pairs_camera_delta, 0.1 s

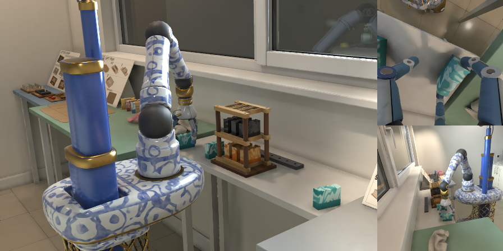R -4 53 1921, 6 96 28, -45 -22 86, 93, tips 0 -56 147, 47 27 147, -47 27 147. Base. Camera 627, -5 -96 -27

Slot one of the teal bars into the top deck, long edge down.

position x=+0 y=+0 z=+0 grip=-3 thumb thumb_x=+0 thumb_y=+3 thumb_z=+0 index index_x=-2 index_y=+0 index_z=+0 middle middle_x=-1 middle_y=+1 middle_z=+0 | base forward=+0 left=+0 turn_left=+0.0
